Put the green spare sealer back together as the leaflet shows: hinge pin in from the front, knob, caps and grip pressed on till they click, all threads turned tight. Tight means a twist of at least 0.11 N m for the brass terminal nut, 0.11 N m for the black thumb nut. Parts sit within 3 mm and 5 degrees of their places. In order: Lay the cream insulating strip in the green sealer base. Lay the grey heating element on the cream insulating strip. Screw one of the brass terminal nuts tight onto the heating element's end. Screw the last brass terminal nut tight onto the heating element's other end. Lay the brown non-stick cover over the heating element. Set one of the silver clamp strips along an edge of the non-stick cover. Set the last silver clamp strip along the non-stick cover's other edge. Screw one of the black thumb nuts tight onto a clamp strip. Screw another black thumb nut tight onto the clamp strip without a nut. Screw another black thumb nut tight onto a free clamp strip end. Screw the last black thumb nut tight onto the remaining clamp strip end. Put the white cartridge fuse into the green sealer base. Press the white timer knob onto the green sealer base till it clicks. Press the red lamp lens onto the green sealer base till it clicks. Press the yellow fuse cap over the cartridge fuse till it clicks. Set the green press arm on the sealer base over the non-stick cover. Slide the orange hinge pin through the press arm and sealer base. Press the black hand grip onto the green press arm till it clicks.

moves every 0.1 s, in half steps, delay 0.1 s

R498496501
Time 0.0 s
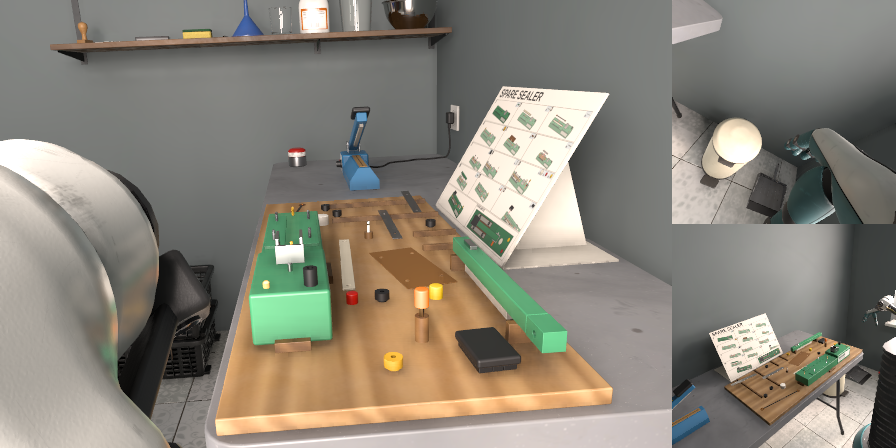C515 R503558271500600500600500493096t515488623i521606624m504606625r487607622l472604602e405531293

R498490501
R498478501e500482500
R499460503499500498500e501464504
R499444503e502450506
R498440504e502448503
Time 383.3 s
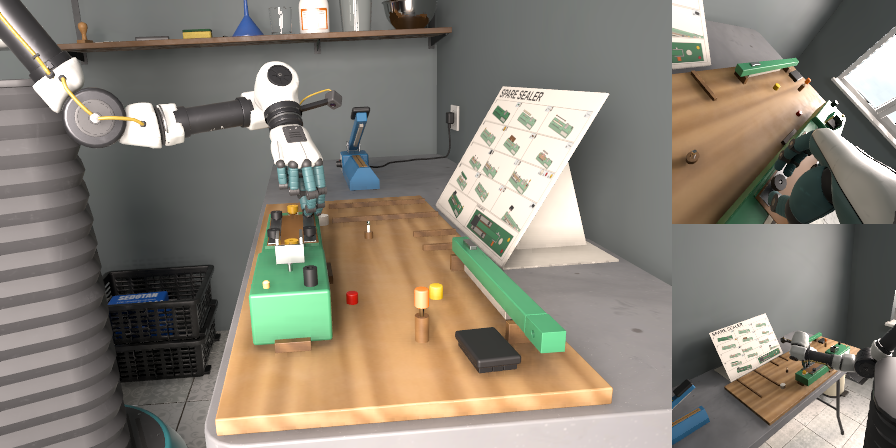C515 R487552477500600500543500410025t515527624i524566625m507567625r490541561l478540555e398513479

R497496499502382499500r500500502
R497496499500384500500r500500502
R497496502500386500500l500500501
R497498502503390501500
R498498501503392501500
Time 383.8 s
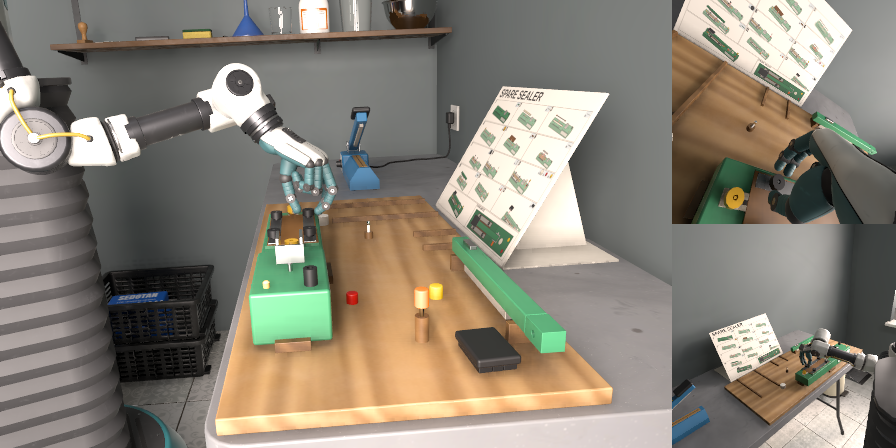C515 R487552477500600499599500490024t515527624i524566625m507567625r490540565l479539559e386518457

R498498501501398502500
R501496502501402502500
R500496500501408502500
R500496500503412501500
R498500501502412503500
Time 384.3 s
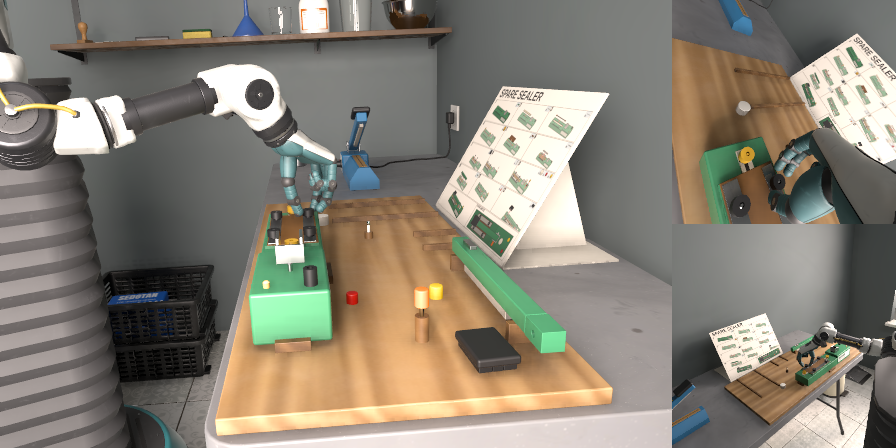C515 R487552477501600498571501571024t515527624i524566625m507567625r490540566l479539559e394510437

R500500500502412503500t500505500i500495500m500496500
R500500500501410502500
R498496501501414502500t500505500i500495500m500496500
R498494504501444502500t500505500i500499500m500495500
R497494502501476502500t499500500
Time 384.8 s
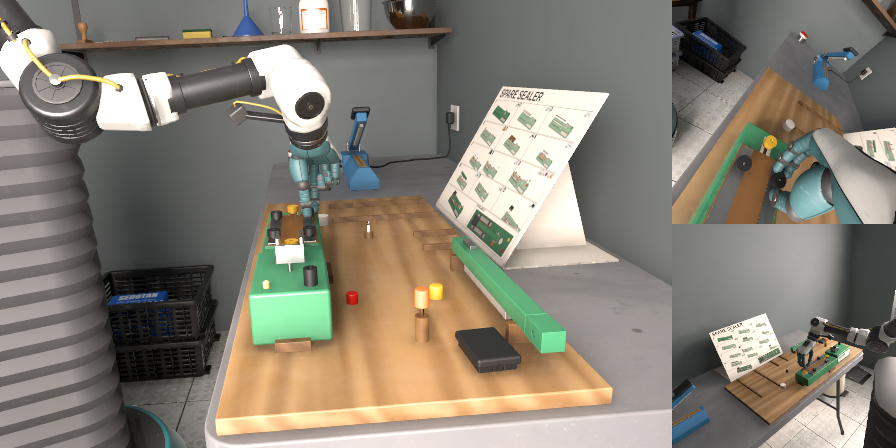C515 R487553477501600499509501600016t515531624i524563626m507563625r490540566l479539559e411502442

Rm500495500
Rt499500499m500498500
R498496501t501515496i499493498m499495498r500500499l500500499
R498498501500520500500t502522493i498490497m499493496r500500497l501500497
R498498501500554500500t502517495i499492498m499494497
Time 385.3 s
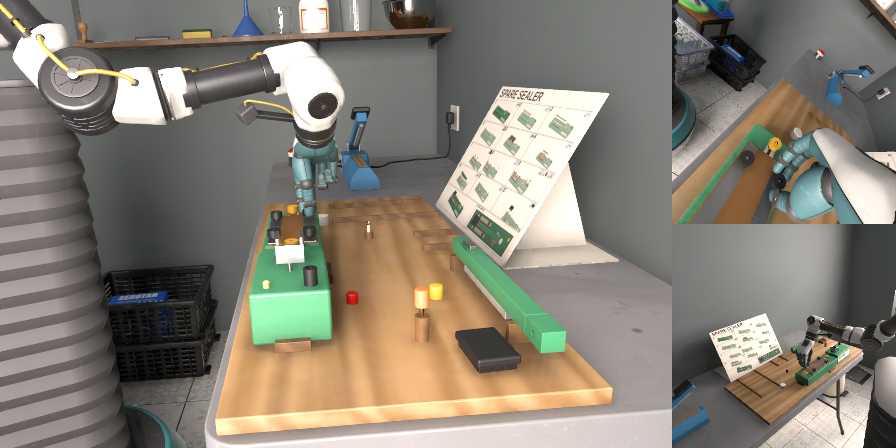C515 R487553477500600500491500600013t515532624i524561625m507559625r490540566l479539559e414500445

R496496501500582500500t502519494i498491497m500494497r500500497
R497496502499590498500t502522492i498490496m500492496r500500497l501500497
R497496502501588497500t503524490i498488495m500490495
R498496504501590497500t504527489i497487495m499488495r500500497
R498496504502590499500t505530487i497485495m499487494r500500497l500500498
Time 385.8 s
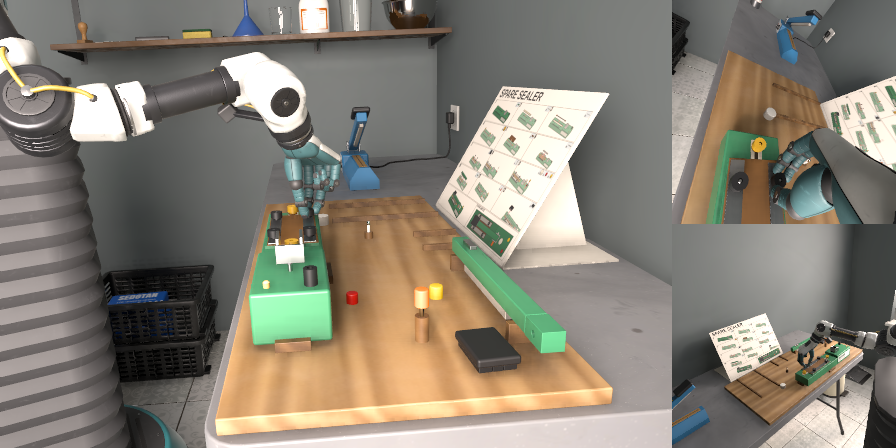C515 R487553476500600499551501586010t515534624i524560625m507559625r490540561l480539555e399507436

R499496506502592499500t505531486i497485494m499486493
R501496504499598498500r500501498l500501498
R501496504499602498500r500501498
R501496504499608498500
R501496504499614498500
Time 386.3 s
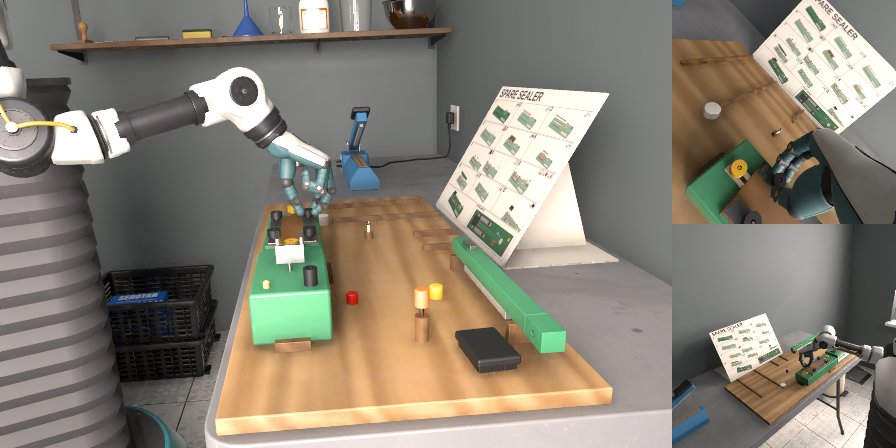C515 R486553477500600500595500530009t515535624i525559625m507558625r490541558l479540552e387516448

R501496504499616498500r499501499l500501499
R502496503499618498500
R502496503498618501500
R502496503498618501500
R502496503497618499500t506531485r500502499l500501500
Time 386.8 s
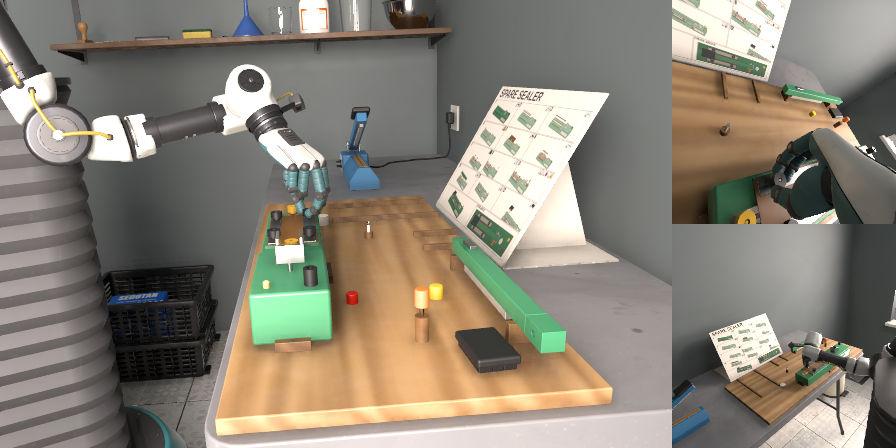C515 R486553477500600501571500429009t514535624i525559625m507558625r490542556l479541551e392516473

R502496503499618498500
R504496502499614498500t503517495i498493498m499493497r500501500
R503496501500612500500t500499500i500499500m500499500r500499500l500499500
R503494501498564501500t500497500i500502500m500501500
R500492500498484501500t501496500i500504500m501503500r500499500
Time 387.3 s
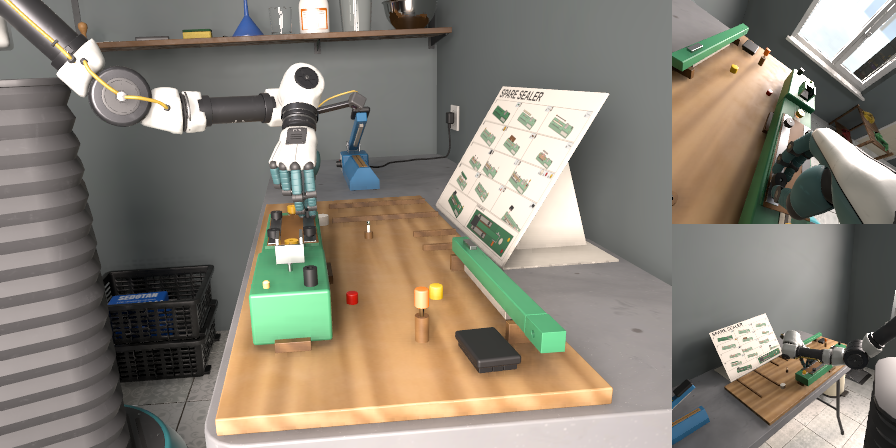C515 R487553477501600500479500402010t513534624i525560625m506559625r490543556l478542551e413502486

R498492501500420500500t502493500i500507500m500506499r500499502l500500501
R496492501500392500500t502494500i499506500m500506499r500498506l501498503
R496494501500384500500t501497500i499503500m500505500l501499505
R496496501500384500500i499500500m500502500l501499503
R497496499500384500500t500501500m500499501r500500502l500500502
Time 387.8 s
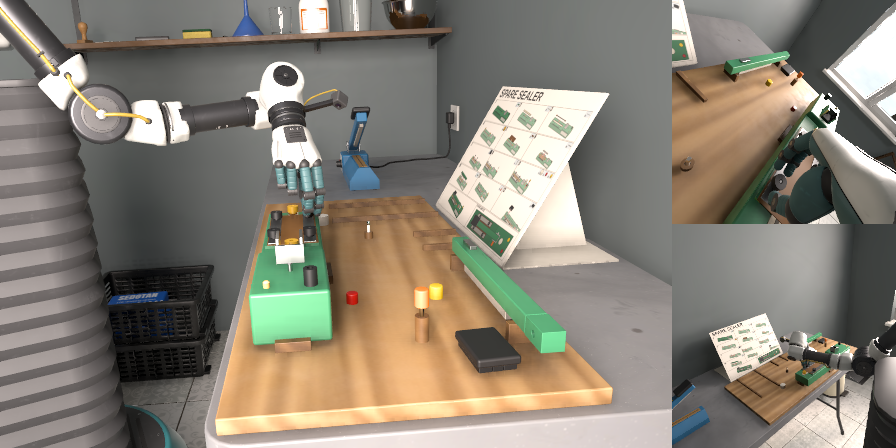C515 R487552477500600500525500403024t515527624i525566625m507566624r490540560l478540553e400511480

R497498499499382498500r500500502l500500502
R497498499499382498500r500500502
R497498499500386500500r500500502
R498496501502386499500r500500502l500500502
R498496501503390501500r500500502
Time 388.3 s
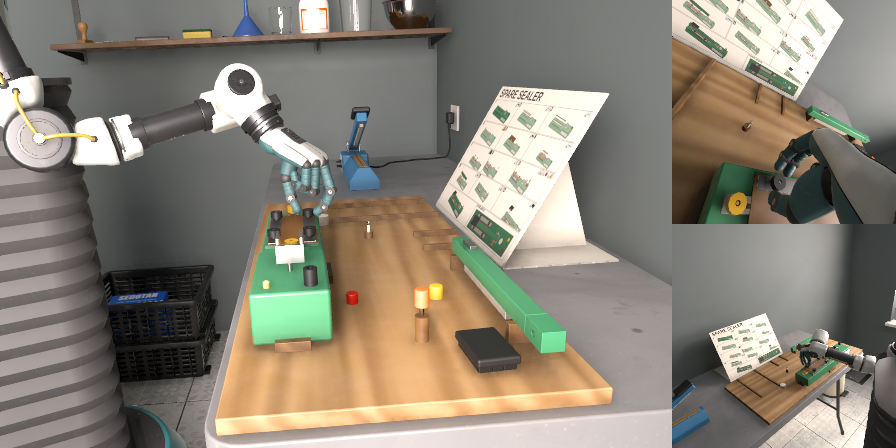C515 R487553477500600499596500471024t515527624i524566625m507566626r490540564l478540557e387518460

R498496501503396501500
R500496500503402501500l501500501
R500498500501406502500
R500496500501410502500
R500496500501412502500
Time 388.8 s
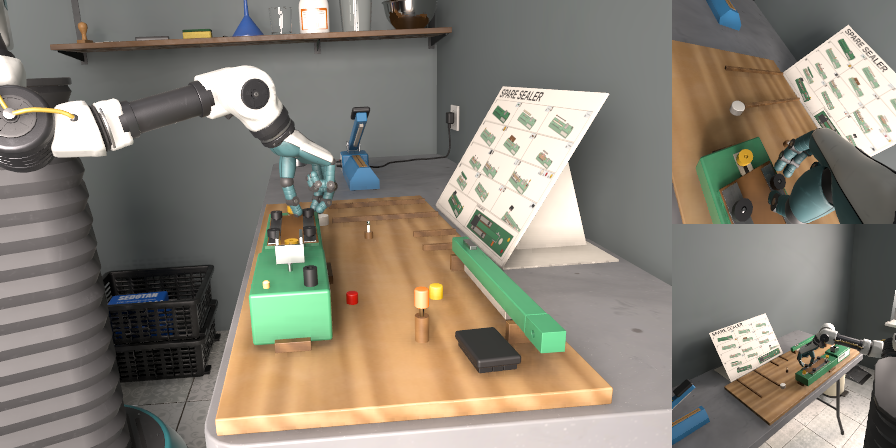C515 R487553477500600499581500558023t515527624i524566625m507566626r490540566l479539559e393511438

R500500500501412502500
R500500500501410502500t500505500i500496500m500494500
R498498501502408503500
R499496503502426503500t500505500i500496500m500494500
R498494504501460502500t500504500i500495500m500494500
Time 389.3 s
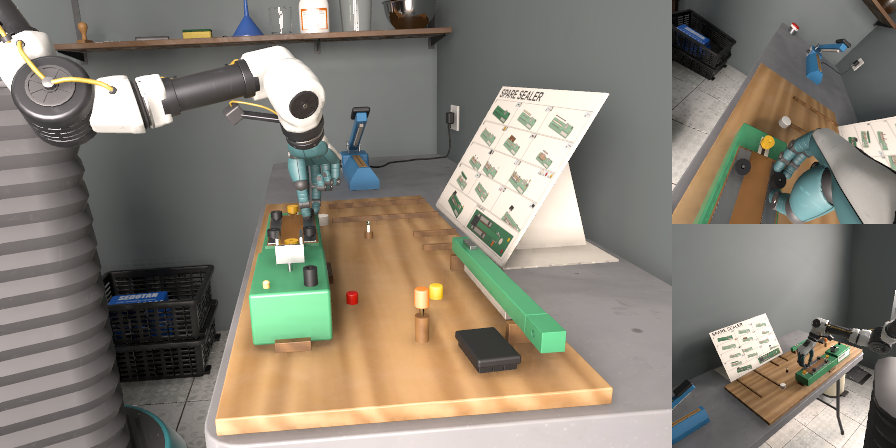C515 R487553477501600499509501600017t515530624i524563625m507562626r490540566l479539559e409502441

Rt500499500m500494500
Ri499500500m500494500
R497496499t501513496i499495498m499495497r500500499
R497498499500506500500t502525491i498491496m499491494r500500497l500500497
R497498499500536500500t504534485i498485494m499486491
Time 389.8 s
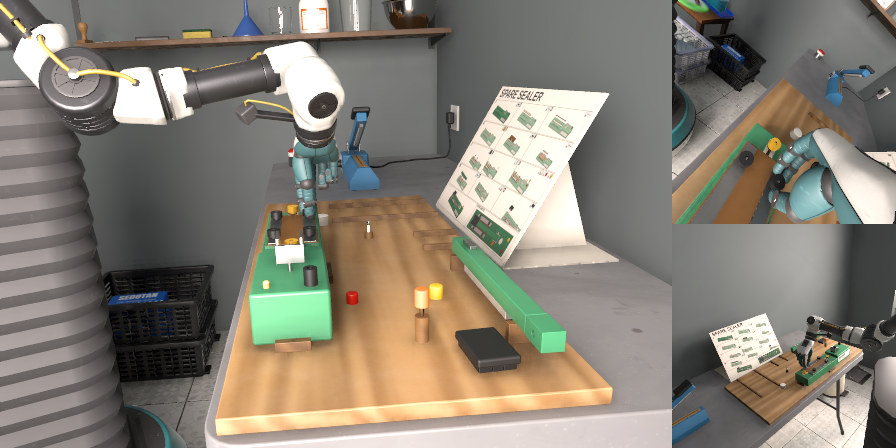C515 R487553477500600500491500600014t515530625i524561626m507557627r490540566l479539559e414500445

R497496499500570500500t502525490i498489496m499489494r500500497
R496496501500588500500t502522492i498490497m499490495r500500497l501501498
R496496501501590497500t502525490i497489496m499488494l501501498
R497496502501588497500t503528488i497487495m500487493r500500497l501501498
R498496504500588500500t504530487i497485494m499485492r500500497l500500498
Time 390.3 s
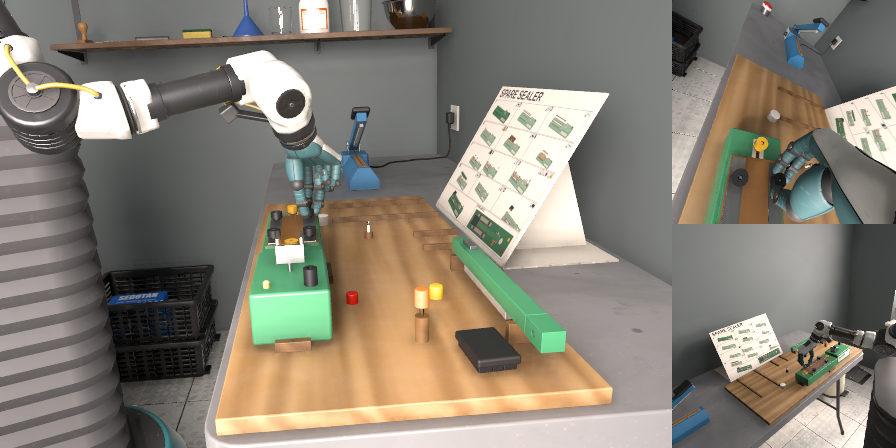C515 R487553477500600499544501590009t515534624i524560625m506557625r490540561l479540555e401506436

R498496504500590500500l500500498
R498496504499594498500r500501497l500500498
R498496504499600498500l500501498
R499496503499604498500
R499496503499612498500
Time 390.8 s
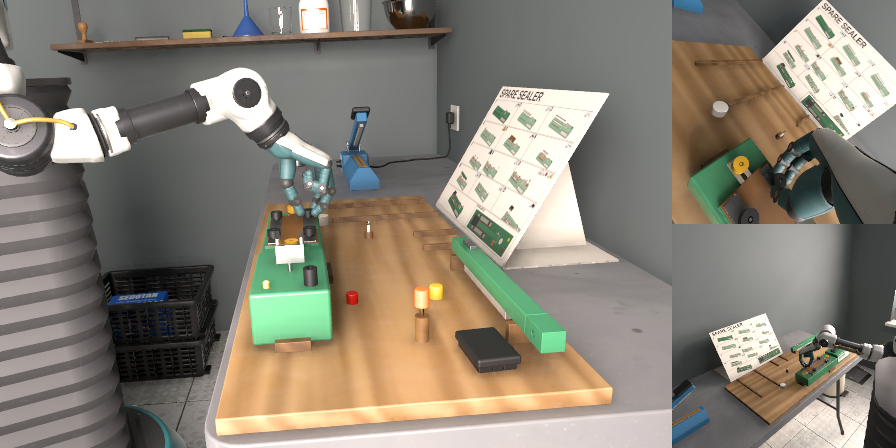C515 R486553477500600500592500539009t515534624i524559625m505556625r490540558l479541552e388515445

R501496504499616498500r499501499
R501496504497616499500
R501496504498618501500
R502496503498620501500r500502499
R502496503497618499500
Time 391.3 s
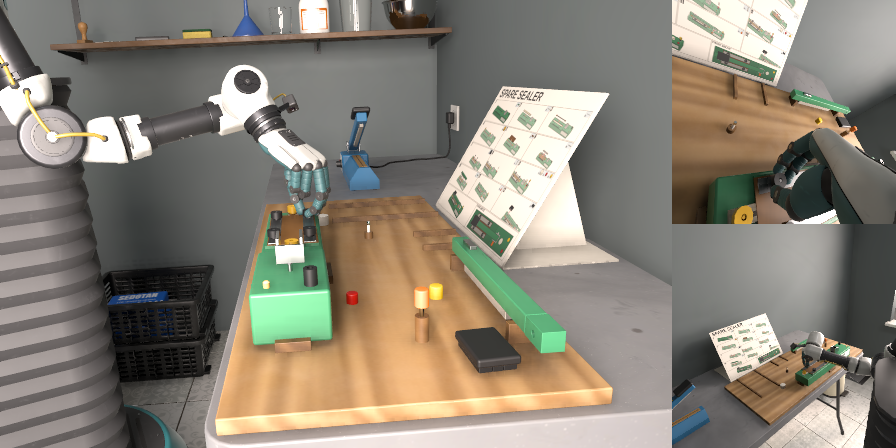C515 R486553477500600501578501437009t515534624i524559625m505556625r490541556l478541551e390517471

R502496503497618499500
R502496503500616500500t503523491i498489496m500490495
R502496503500612500500t501508498i499496499m500496499r500499500
R501494502498596501500t500499500i500501500m500501500
R501492502498526501500t501497500i500503500m500503500
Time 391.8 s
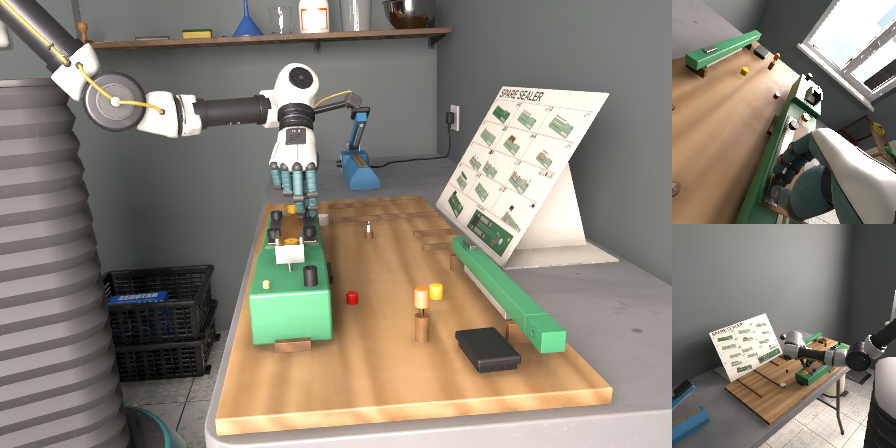C515 R487553477501600500488500401009t514534624i523559625m505557625r490543556l478541551e411504485

R499492503500446500500t501495500i500505500m500504499
R497492502500400500500t502494500i500507500m501507499r500499504l500500503
R496492501500388500500t501496500i500504500m501507499l500499503
R497494499498386501500i500501500m501506499r500499507l501498506
R496496498498384501500m501501500l500498504
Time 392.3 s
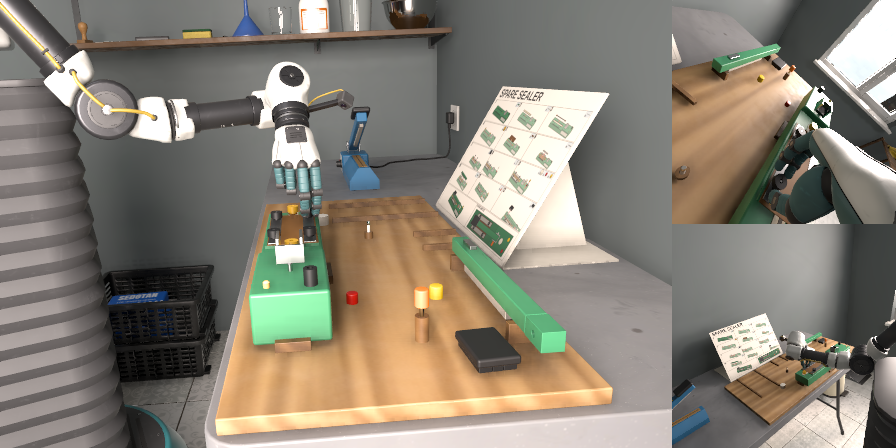C515 R487553477500600500525500403024t515527624i524567625m505566625r490541559l478541553e402510482

R497498499500382500500r500500504l500500503
R496498501502384499500r500500502l500500502
R496498501502384499500r500500502
R498496501500384500500r500500502
R498496501500388500500l500500501
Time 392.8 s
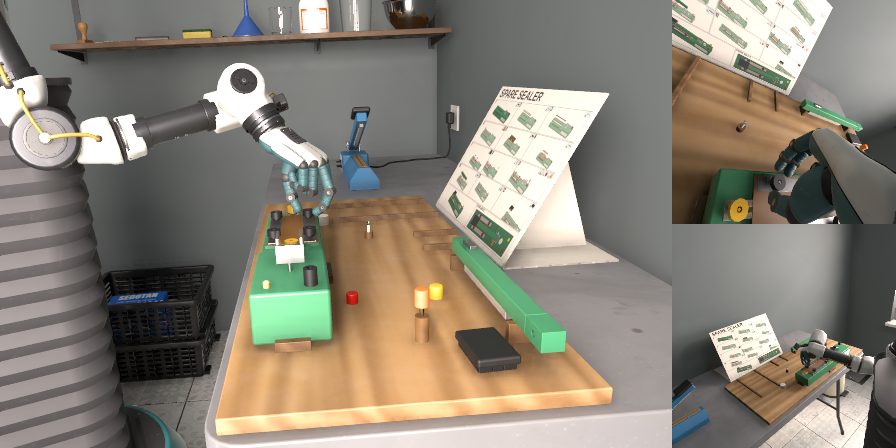C515 R487553477499600499595500470024t515527624i523566625m506567625r490541564l478540558e387518462

R498498501502392499500
R498498501503398501500
R500496500503404501500
R500496500501408502500
R500498500501410502500
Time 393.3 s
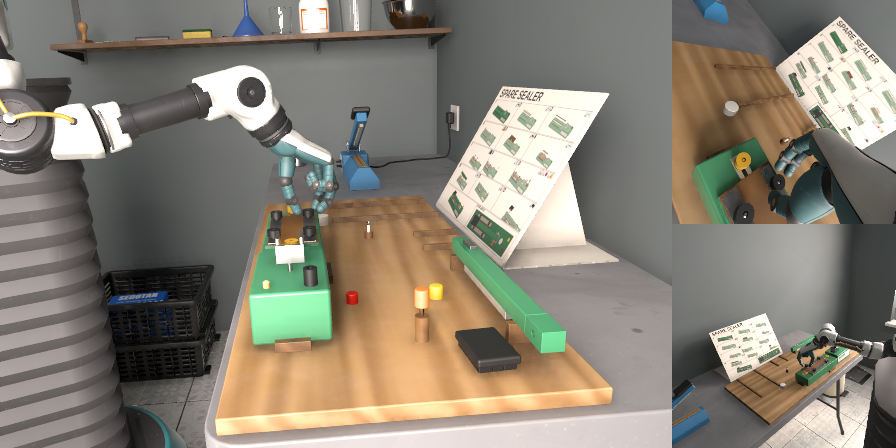C515 R487552477501600499581500558024t515527624i523566625m506567625r490541566l478540559e392512439

R498500501502412503500
R500500500502412503500t500504500i500496500m500496500
R500500500501410502500
R499496503501414502500i500496500m500496500
R498494504501442502500t500503500i500501500m500496500
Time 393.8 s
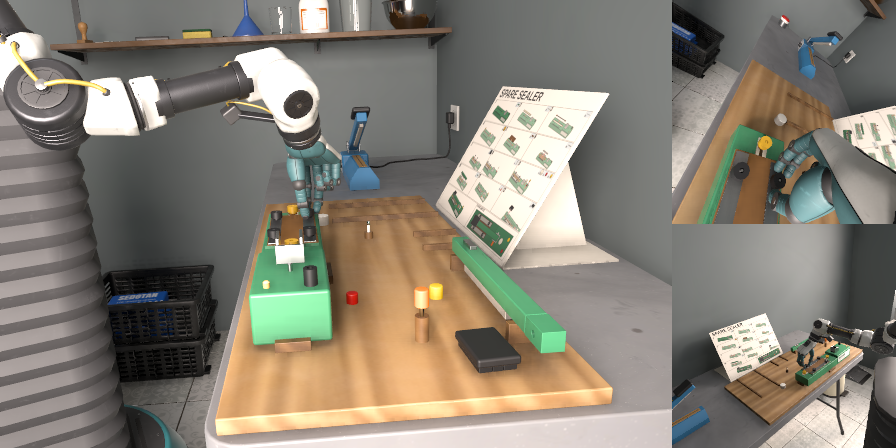C515 R487553477501600499517501599019t515530624i524563625m506564625r490541566l478540559e407503439

R497494502501474502500t500503500i500501500m500496500
Rt499499500m500496500
Rm500496500
Rt500501500m500501500
R498498501500520500500t501510498i500496499m500497498r500500499l501500499
